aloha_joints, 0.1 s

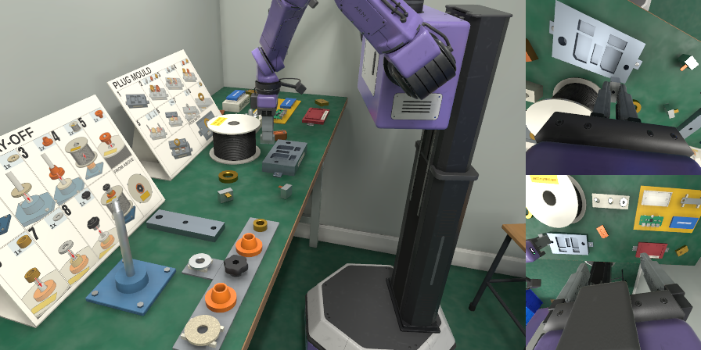R joints 170 52 34 128 -19 -98 80, 360 -224 292, 0 0 -100, 0 -100 0, 94. L joints 138 2 41 113 -31 -49 78, 395 25 103, 0 1 -100, 4 100 1, 15. Torso joints 731. Base. Camera 340 1093 553, 6 -88 -48, -100 -6 -1
[2.407, 0.028, 0.712, 1.975, -0.533, -0.855, 1.354, 0.16, 2.962, 0.914, 0.598, 2.234, -0.328, -1.715, 1.395, 1.00, 0.731, 0.000, 0.000, 0.000]

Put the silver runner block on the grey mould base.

[2.370, -0.079, 0.783, 1.993, -0.593, -0.784, 1.322, 0.00, 2.961, 0.914, 0.598, 2.234, -0.328, -1.714, 1.395, 1.00, 0.731, 0.000, 0.000, 0.000]
